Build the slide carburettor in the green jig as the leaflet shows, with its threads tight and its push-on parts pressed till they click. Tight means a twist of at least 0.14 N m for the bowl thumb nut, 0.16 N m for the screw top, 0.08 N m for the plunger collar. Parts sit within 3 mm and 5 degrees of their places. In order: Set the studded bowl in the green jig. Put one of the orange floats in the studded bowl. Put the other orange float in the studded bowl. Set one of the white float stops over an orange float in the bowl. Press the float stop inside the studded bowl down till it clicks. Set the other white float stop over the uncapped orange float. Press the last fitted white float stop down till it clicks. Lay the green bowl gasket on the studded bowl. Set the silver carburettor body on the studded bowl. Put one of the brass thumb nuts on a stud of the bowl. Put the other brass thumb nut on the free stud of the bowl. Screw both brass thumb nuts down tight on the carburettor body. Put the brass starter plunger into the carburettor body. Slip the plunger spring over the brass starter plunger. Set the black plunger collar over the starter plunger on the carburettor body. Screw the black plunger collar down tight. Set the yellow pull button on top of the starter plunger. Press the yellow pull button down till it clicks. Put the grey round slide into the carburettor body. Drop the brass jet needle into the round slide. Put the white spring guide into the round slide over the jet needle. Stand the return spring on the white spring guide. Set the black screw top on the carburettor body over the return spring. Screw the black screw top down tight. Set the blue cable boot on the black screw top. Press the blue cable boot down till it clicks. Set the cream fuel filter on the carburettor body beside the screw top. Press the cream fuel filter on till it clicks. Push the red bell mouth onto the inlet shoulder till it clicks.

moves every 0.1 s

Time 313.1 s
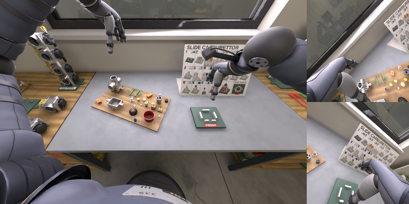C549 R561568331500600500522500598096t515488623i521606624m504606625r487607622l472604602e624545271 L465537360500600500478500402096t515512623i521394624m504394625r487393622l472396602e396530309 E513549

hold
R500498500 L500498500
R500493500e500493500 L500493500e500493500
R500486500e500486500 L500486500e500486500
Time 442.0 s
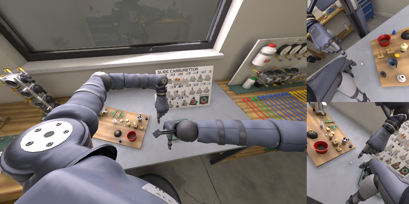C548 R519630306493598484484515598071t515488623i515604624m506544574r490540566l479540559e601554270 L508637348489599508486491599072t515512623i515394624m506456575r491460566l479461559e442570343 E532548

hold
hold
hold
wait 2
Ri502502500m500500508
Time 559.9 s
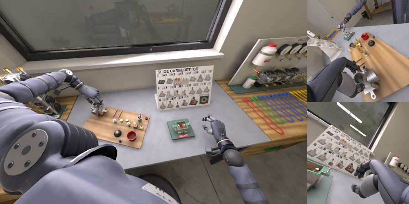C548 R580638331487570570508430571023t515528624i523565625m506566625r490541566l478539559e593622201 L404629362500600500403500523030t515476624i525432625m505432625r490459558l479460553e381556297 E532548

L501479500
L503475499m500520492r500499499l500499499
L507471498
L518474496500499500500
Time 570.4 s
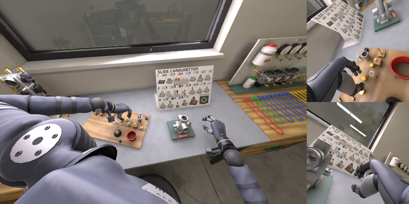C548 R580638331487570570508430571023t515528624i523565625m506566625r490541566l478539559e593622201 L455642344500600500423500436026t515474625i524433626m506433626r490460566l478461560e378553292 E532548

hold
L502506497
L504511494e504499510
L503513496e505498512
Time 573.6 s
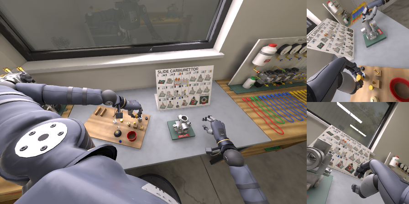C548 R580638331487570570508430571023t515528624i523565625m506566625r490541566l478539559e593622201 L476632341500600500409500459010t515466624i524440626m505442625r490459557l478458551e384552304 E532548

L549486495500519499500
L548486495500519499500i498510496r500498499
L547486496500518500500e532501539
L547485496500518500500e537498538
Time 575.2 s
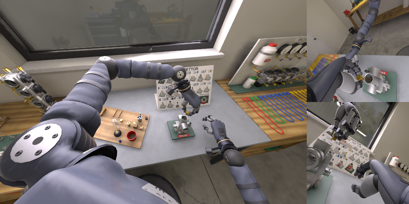C548 R580637331487570570508430571023t515528624i523565625m506566625r490541566l478539559e593622201 L550613334500600499420501561010t515466624i524441625m505442625r490457556l478458550e453554346 E532548

Re500498500 L528528497e533513499
L520534498
L510533499
L502527500
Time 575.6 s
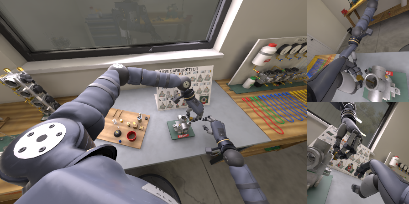C548 R580638331487570570508430571023t515528624i523565625m506566625r490541566l478539559e592622201 L557628333500600499421500562010t515466624i524441625m505442625r490457556l478458550e463562346 E532548

L500518500
L499509500
hold
hold
Lm501507497
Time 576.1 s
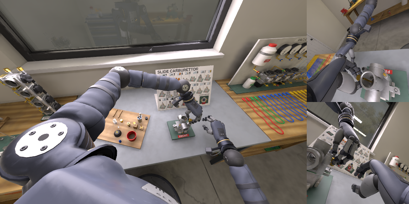C548 R580638331487570570508430571023t515528624i523565625m506566625r490541566l478539559e593622201 L557631333500600500421500562010t515466624i524441625m505442625r490457556l478458550e463565345 E532548

hold
L500500500500500501500
L500501500500500500500
L500502499501500499500
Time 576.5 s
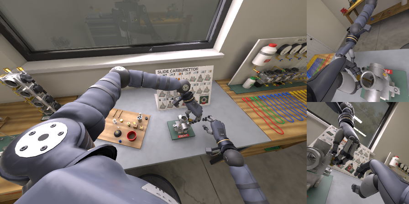C548 R580638331487570570508430571023t515528624i523565625m506566625r490541566l478539559e593622201 L557631333500600500421500562010t515467624i524441625m507442625r490457556l478458550e463565345 E532548

L499504500501500498500
L499505500
L500506500
L501506500
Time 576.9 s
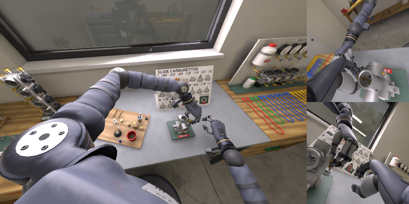C548 R580638331487570570508430571023t515528624i523565625m506566625r490541566l478539559e593622201 L557633333502600501421501562010t515467624i524441625m507442625r490457556l478458550e463566345 E532548

L500506500501502500500
L499504500501504500500
L499501501500516500500e511503498
L499501501501533501500
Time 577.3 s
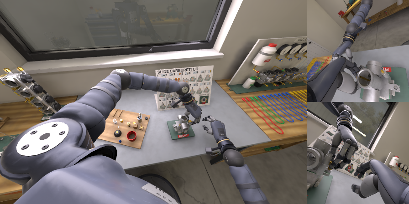C548 R580638331487570570508430571023t515528624i523565625m506566625r490541566l478539559e593622201 L557634333502600501425501566011t515466624i524440625m507441625r490457556l478458550e465567345 E532548

L499501501501535501500t502484495i498511496m499507497
L499500500500520500500
hold
hold
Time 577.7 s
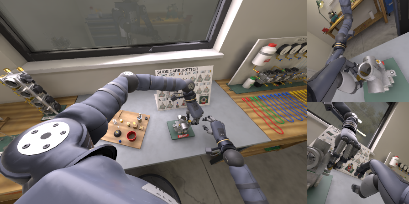C548 R580638331487570570508430571023t515528624i523565625m506566625r490541566l478539559e592622201 L557635333503600501453501588010t515466624i524440625m506441625r490457556l478458550e472569343 E532548

hold
Lt501492498i499506499m500504499
Lt501500500i500501500m500501500
L499501501t500501500i500498500m500498500
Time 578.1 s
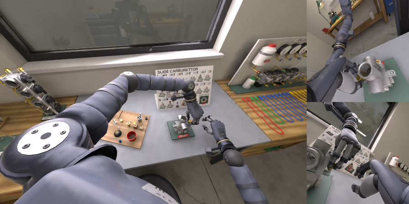C548 R580638331487570570508430571023t515528624i523565625m506566625r490541566l478539559e592622201 L557635333503600501453500588012t515467624i524440626m506441626r490457556l478458550e472569343 E532548

Lt500503500i500497500m500497500
L499501500t500504500i500496500m500496500
Lm500497500
Li500498499m500498499
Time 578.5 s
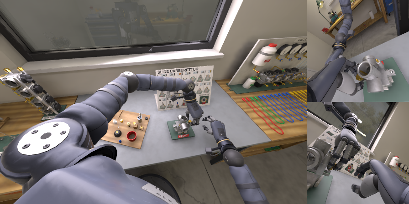C548 R580638331487570570508430571023t515528624i523565625m506566625r490541566l478539559e593622201 L557635333502600501453500588020t515471624i524436626m506437626r490457556l478458550e472569343 E532548

hold
hold
Li500499500
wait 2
L500497500
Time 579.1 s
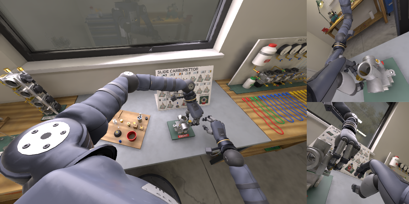C548 R580638331487570570508430571023t515528624i523565625m506566625r490541566l478539559e593622201 L557635333502600501453500588021t515472624i524434625m506436625r490457556l478458550e472569343 E532548

L500493500
L500487500
L500482500m500499501r500502504l500502504e499487503
L500479500r500501503l500501503
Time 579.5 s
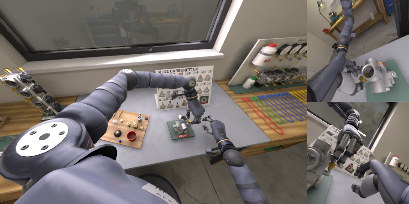C548 R580638331487570570508430571023t515528624i523565625m506566625r490541566l478539559e593622201 L557629333503600501453500588022t515472624i524434625m506435625r490458558l478459552e472567344 E532548

L500480500m500499500r500502507l501502506
L499485500r500501504l501501502
Lr500500504l500500502
Lr500500502l500500502
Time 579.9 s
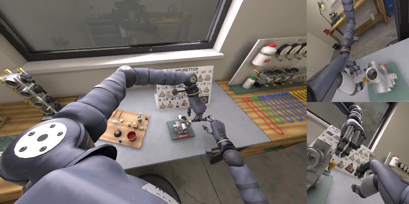C548 R580638331487570570508430571023t515528624i523565625m506566625r490541566l478539559e593622201 L557624333502600501453500588022t515472624i524434625m506435625r490459563l478460556e471563344 E532548

Lr500500502
Lr500500502
Lr500500502l500500502
Lr500501501
Lr500501501
Ll501501501
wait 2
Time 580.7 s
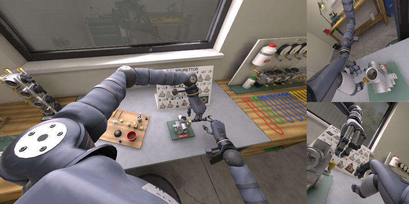C548 R580638331487570570508430571023t515528624i523565625m506566625r490541566l478539559e593622201 L557624333502600501453500588022t515472624i524434625m506435625r490460566l479461560e471563344 E532548

L500491500t500502500i500498500m500498500
L498482500
L491476501
L481476502500499501500
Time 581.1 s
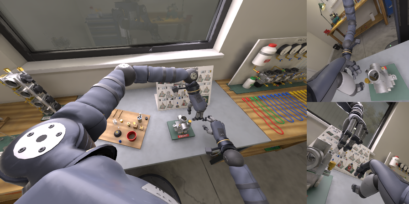C548 R580638331487570570508430571023t515528624i523565625m506566625r490541566l478539559e592622201 L555618333502600501453500588026t515473624i524433625m506433625r490460566l479461560e469561345 E532548

L467486504500497501500e466489505
L455500504500495500500e451495503
L448509505499494500500e447499500
L447511505499494500500
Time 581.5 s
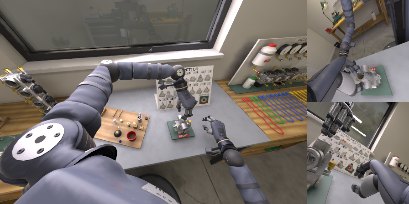C548 R580638331487570570508430571023t515528624i523565625m506566625r490541566l478539559e593622201 L538616335502600501448500585026t515473624i524433625m506433625r490460566l479461560e451558346 E532548

L449512505499495501500
L449513505500495501500
L449513505500495501500
L449512505499495500500
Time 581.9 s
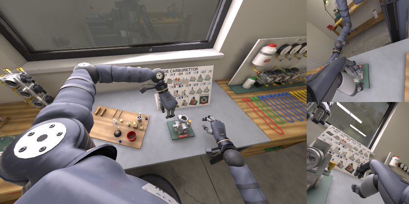C548 R580638331487570570508430571023t515528624i523565625m506566625r490541566l478539559e593622201 L519620337501600501442500581026t515474624i524433625m506433625r490460566l479461560e429559341 E532548

L449512506499495500500e456497481
L449512506500495501500
L449512505500495501500
L449512504499495501500
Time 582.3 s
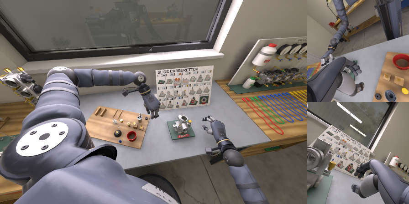C548 R580638331487570570508430571023t515528624i523565625m506566625r490541566l478539559e593622201 L497626339501600501436500577026t515474624i524433625m506433625r490460566l479461560e410558332 E532548

L449512505499495501500
L449512506500495501500
L448512506500495501500
L449512505500495500500
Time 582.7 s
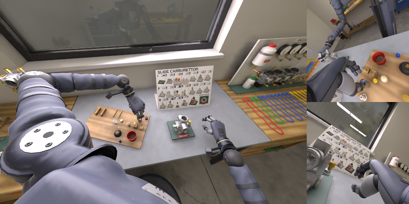C548 R580638331487570570508430571023t515528624i523565625m506566625r490541566l478539559e593622201 L472632341500600500430500571026t515474624i524433625m506433625r490460566l479461560e397556321 E532548

L450512505500495500500
L452512505500495501500
L459514504499496501500
L469515503500497501500
